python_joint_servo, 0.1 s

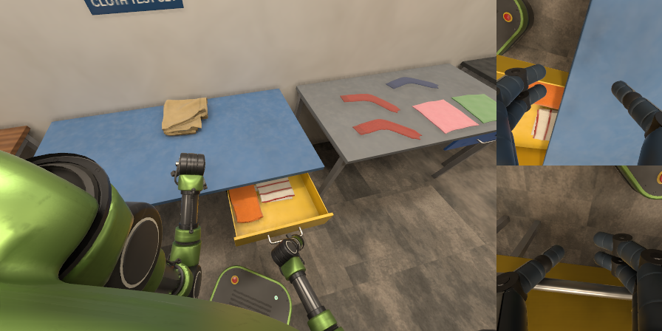R joints -42 -17 94 134 69 102, 354 -80 680, 16 10 -98, -74 68 -5, 30, tips 0 -24 146, 12 23 147, -12 23 147. L joints 17 -9 130 -19 -82 -156, 419 369 932, 5 5 -100, 70 71 7, 69, tips 0 44 146, 12 -42 147, -12 -43 147. Torso joints 638. Base. Head 20 55. Camera 99 25 1633, 54 20 -82, 34 -94 0
right.servo_j([-0.731, -0.301, 1.641, 2.346, 1.200, 1.785])
right.gripper.move(0.030)
right.move_thumb(0.000, -0.024, 0.146)
right.move_index(0.012, 0.023, 0.147)
right.move_middle(-0.012, 0.023, 0.147)
left.servo_j([0.304, -0.154, 2.275, -0.337, -1.425, -2.722])
left.gripper.move(0.069)
left.move_thumb(0.000, 0.044, 0.146)
left.move_index(0.012, -0.042, 0.147)
left.move_middle(-0.012, -0.043, 0.147)
torso.move(0.638)
base.move(0.000, 0.000, 0.000)
head.move(0.349, 0.959)

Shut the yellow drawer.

right.servo_j([-0.715, -0.223, 1.579, 2.353, 1.198, 1.756])
left.move_thumb(0.000, 0.043, 0.146)
